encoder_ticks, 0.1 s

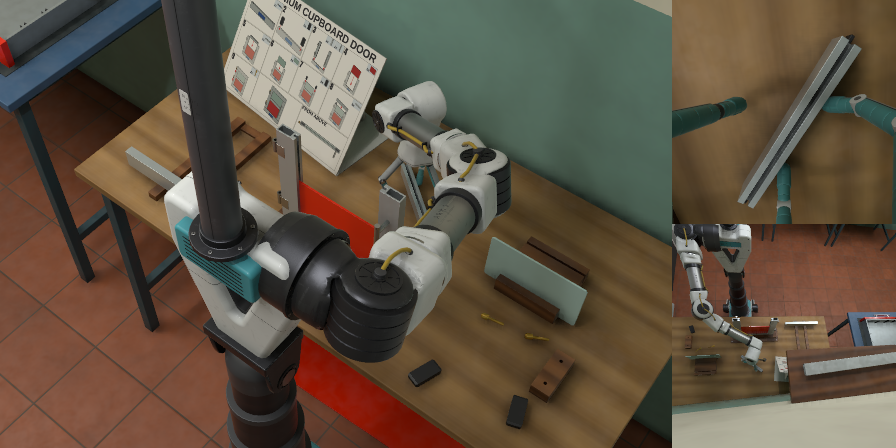R joints 74 -3 -110 58 84 -65 105, 615 98 23, 0 0 -100, 77 -64 0, 86, tips 0 -49 200, 43 25 200, -43 25 200. Torso joints 420. Base. Camera -484 -554 1569, 48 38 -79, 62 -79 0
2885,2017,799,2711,3006,1309,3242,86,0,-49,200,43,25,200,-43,25,200,420,0,0,2048

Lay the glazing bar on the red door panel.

2882,2018,797,2714,3003,1312,3246,86,0,-49,200,43,25,200,-43,25,200,420,0,0,2048
